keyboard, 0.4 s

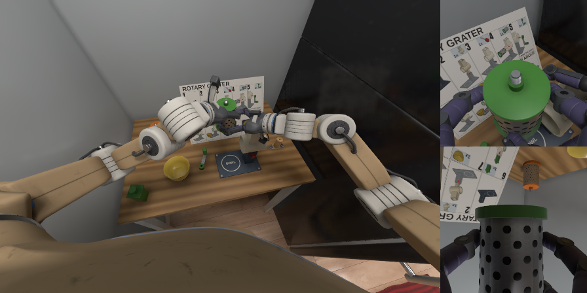R 24 373 381, -76 40 51, -55 1 -83, 60, tips 0 -41 146, 0 36 146. L 14 319 381, 36 52 77, 91 0 -42, 61, tips 0 42 146, 0 -35 146. Base. Camera 659, 0 82 58, 100 0 0

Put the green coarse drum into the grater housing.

R> x15 L> z11 thumb 0 29 4 index 0 -39 9
